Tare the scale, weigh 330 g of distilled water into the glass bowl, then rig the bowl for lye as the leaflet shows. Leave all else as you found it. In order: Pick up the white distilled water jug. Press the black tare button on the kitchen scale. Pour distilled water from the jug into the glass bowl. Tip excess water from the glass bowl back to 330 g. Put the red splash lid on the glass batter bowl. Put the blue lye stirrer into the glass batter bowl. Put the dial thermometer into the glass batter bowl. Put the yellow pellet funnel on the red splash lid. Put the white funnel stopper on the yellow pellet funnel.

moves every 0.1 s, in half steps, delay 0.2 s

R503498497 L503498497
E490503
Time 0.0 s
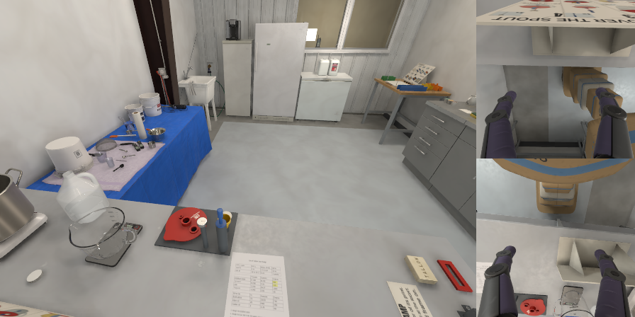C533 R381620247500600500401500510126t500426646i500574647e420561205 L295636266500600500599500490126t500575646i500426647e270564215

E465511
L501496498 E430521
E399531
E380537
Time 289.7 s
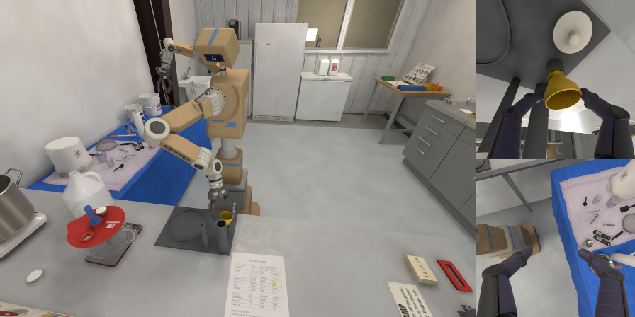C533 R367593615482592465411500546075t500454646i500545647e431539652 L481676401520588457591500542051t500546646i500478647e420583427

L458444491500506500500
L422444482500510500500
L404446476500512500500
L402446472500512500500
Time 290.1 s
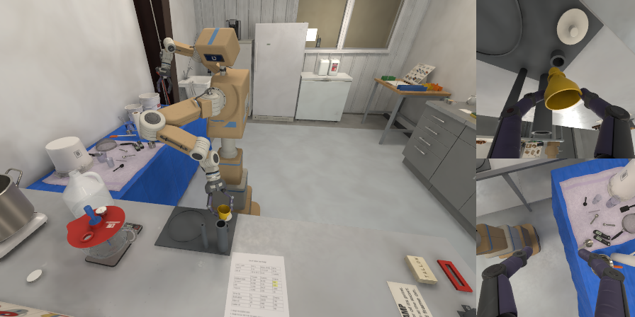C533 R367593615482592465411500546075t500454646i500545647e431539652 L477665400519588457592500540051t500546646i500478647e415575431

L406448470498512501500
L405448468498514501500
L405448468498514501500
L406450468500514500500
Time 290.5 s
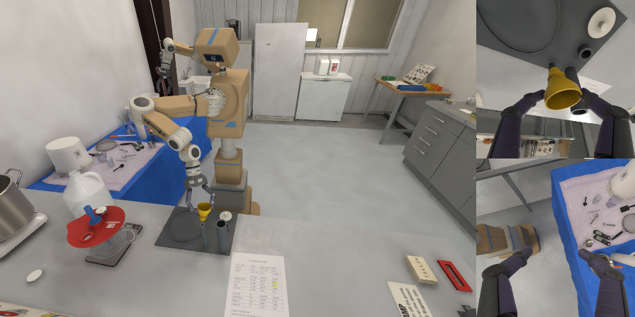C533 R367593615482592465411500546075t500454646i500545647e431539652 L456655394516588456595499532051t500546646i500478647e403566447

L402450468500516500500
L404452467500516500500
L403454465499518503500
L400456464499518503500
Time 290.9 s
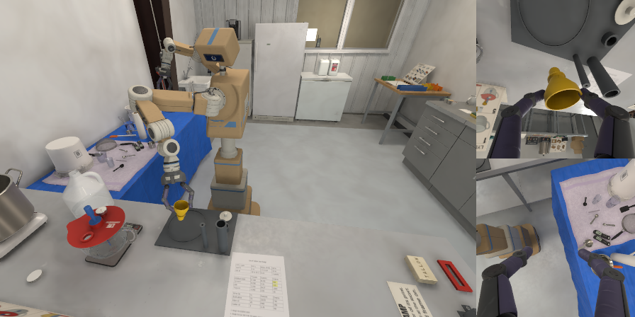C533 R367593615482592465411500546075t500454646i500545647e431539652 L436645388511588454597499523051t500545646i500478647e399559459

L401460466498518501500
L398462467500520500500
L399468467501522502500
L397472466499524503500
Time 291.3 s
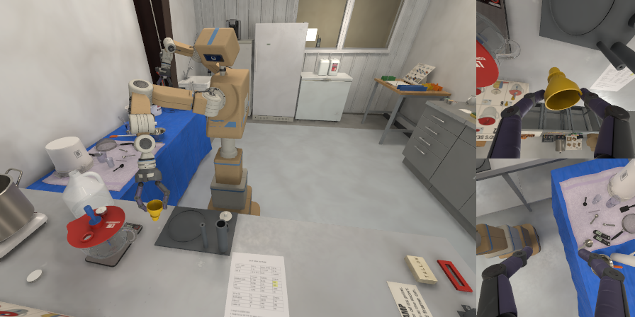C533 R367593615482592465411500546075t500454646i500545647e431539652 L415636380505588453599500510051t500545646i500478647e399555463

L398478467499526503500
L397484470498526501500
L397496472498528501500
L401506475499530503500e519516448
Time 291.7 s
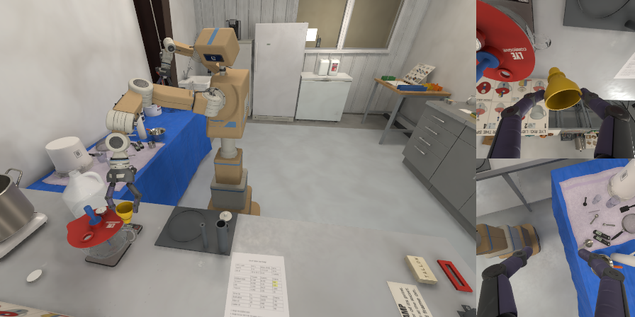C533 R367593615482592465411500546075t500454646i500545647e431539652 L392631373498588453600500494051t500545646i500478647e401554459

L410514479499530503500e523518442
L421518483499528503500e522532445
L439522489499524503500e518542454
L454522493499520503500e517542461
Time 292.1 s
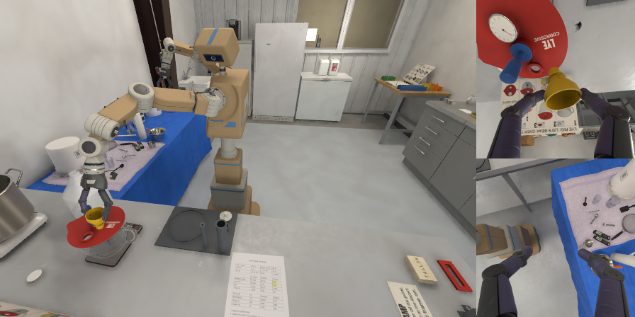C533 R367593615482592465411500546075t500454646i500545647e431539652 L371632368489588455597499474051t500545646i500478647e405556449

L471516496499514503500
L484510499499510503500
hold
L502498504
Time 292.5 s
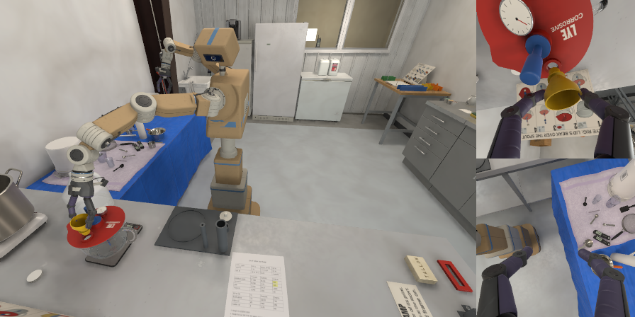C533 R367593615482592465411500546075t500454646i500545647e431539652 L360637366482588456592499461051t500545646i500478647e408563441

hold
hold
hold
hold
